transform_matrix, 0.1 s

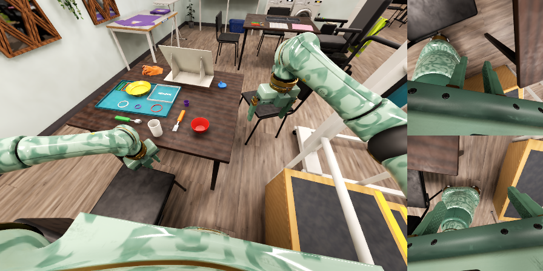R 520 -162 310, -1 -1 -100, 25 -97 0, 110. L 355 257 135, 16 -11 -98, 76 -61 19, 28. Base. Head 8 52. Camera 127 12 660, 61 9 -79, 14 -99 0
right matrix: 0.968 0.251 -0.007 0.520 0.251 -0.968 -0.006 -0.162 -0.008 0.004 -1.000 0.310; gripper: 0.110
left matrix: 0.624 0.765 0.158 0.355 0.781 -0.614 -0.112 0.257 0.012 0.193 -0.981 0.135; gripper: 0.028
base: 0.000 0.000 0.000
head: 0.145 0.910

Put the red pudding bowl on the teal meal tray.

right matrix: 0.968 0.251 -0.007 0.520 0.251 -0.968 -0.005 -0.163 -0.008 0.003 -1.000 0.309
left matrix: 0.624 0.765 0.158 0.355 0.781 -0.614 -0.111 0.257 0.012 0.193 -0.981 0.135
base: 0.024 -0.004 -0.004
